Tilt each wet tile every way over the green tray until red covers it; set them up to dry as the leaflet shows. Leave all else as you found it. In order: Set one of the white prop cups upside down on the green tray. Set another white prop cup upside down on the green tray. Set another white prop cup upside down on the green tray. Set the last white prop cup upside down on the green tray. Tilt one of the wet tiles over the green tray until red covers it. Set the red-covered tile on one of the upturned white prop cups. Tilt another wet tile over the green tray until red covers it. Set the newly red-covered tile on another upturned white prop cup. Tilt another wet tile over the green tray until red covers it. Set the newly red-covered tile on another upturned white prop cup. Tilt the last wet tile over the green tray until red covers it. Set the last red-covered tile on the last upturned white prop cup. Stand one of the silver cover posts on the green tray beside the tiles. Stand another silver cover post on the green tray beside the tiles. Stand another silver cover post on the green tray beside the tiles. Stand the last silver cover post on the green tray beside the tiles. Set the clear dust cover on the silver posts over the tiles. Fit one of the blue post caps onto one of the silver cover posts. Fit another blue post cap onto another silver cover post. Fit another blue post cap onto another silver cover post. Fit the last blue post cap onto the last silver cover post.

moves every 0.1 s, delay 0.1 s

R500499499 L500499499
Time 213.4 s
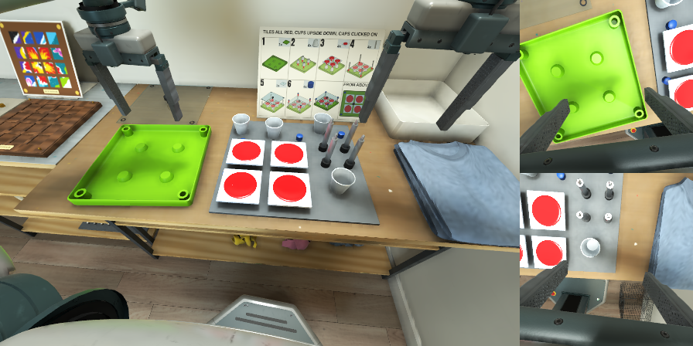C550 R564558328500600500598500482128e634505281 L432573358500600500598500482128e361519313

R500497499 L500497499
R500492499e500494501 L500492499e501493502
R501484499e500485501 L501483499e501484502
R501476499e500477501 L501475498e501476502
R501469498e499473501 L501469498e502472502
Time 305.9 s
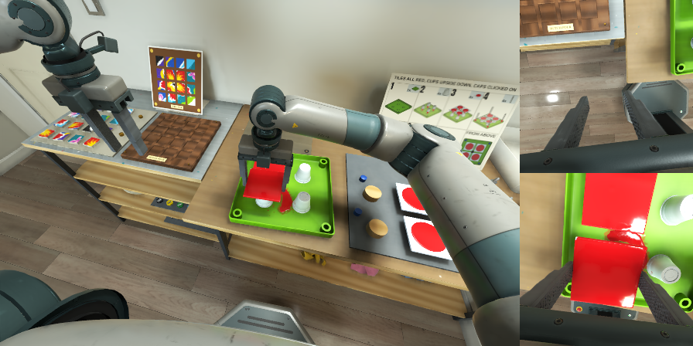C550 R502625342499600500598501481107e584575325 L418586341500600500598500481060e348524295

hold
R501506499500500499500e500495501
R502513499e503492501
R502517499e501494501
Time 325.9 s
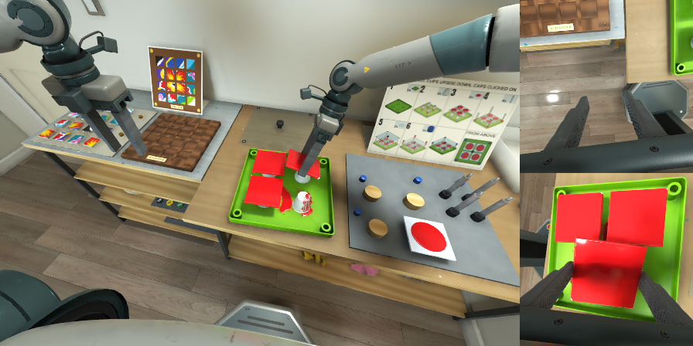C550 R533621360476595483524523594107e599515315 L418586341500600500598500481060e347524294

R512510517513494484500e469489506
R508505510508497491500e484498505
hold
hold
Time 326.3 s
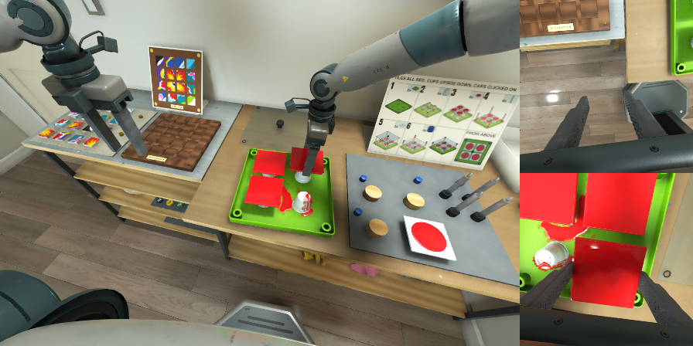C550 R538625367499600499519501598107e588509317 L418586341500600500598500481060e348524294

hold
R500499498
hold
hold
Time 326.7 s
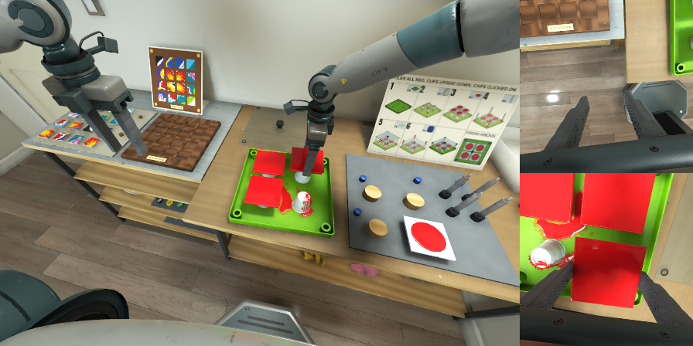C550 R538625367500600500519500598107e588509317 L418586341500600500598500481060e347524294

hold
hold
R500506499500500499500
R500513499
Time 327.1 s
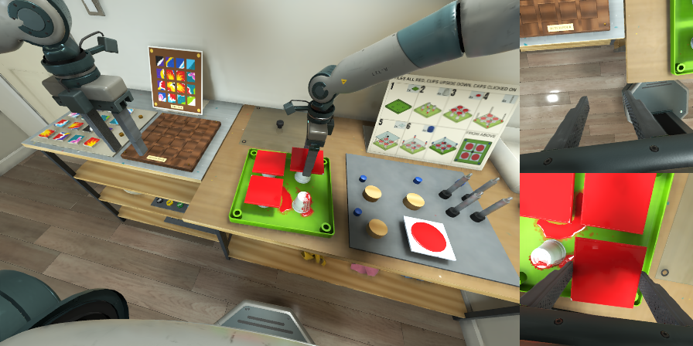C550 R538625367500600500518500598107e588509317 L418586341500600500598500481060e347524294

R500518498
R501517499500500500500
R501514499
R501510499
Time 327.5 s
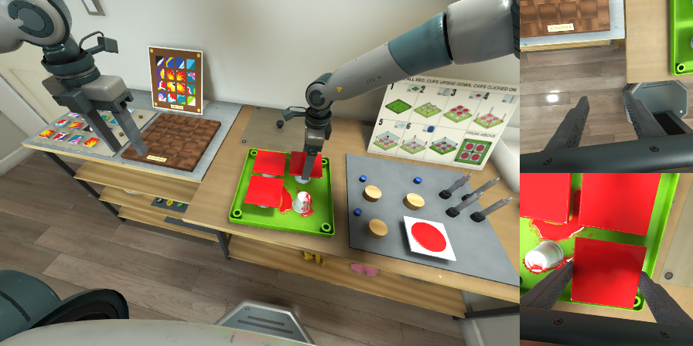C550 R538631367501600500518500598107e586512319 L418586341500600500598500481060e347524294

R501505499
hold
hold
hold
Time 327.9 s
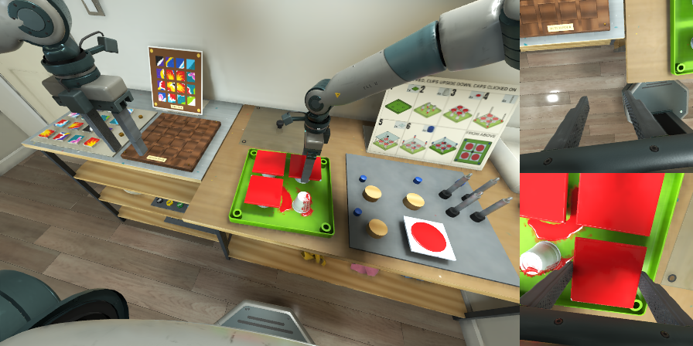C550 R538634367501600500518500598107e586514320 L418586341500600500598500481060e347524294

hold
hold
R501500499
hold
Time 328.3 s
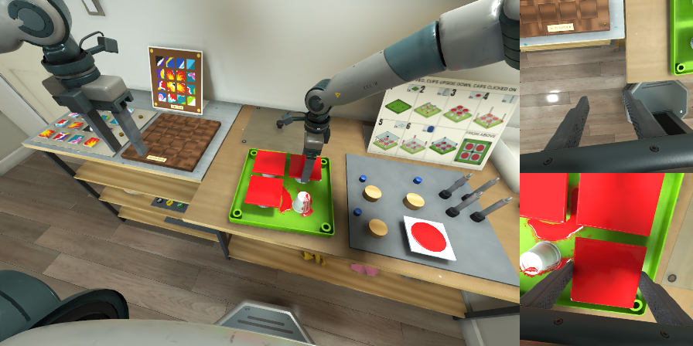C550 R538634367500600500518500598107e586514320 L418586341500600500598500481060e347524294

hold
hold
R501500499500500500510
R501500499500500500505
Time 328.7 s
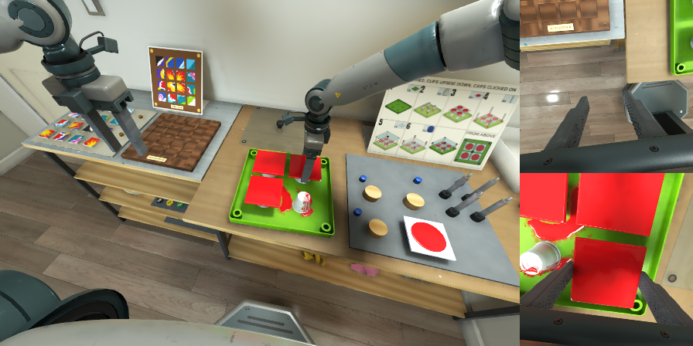C550 R538634367500600500518500598107e586514320 L418586341500600500598500481060e347524294

hold
R501494499
R501487498
R503478497
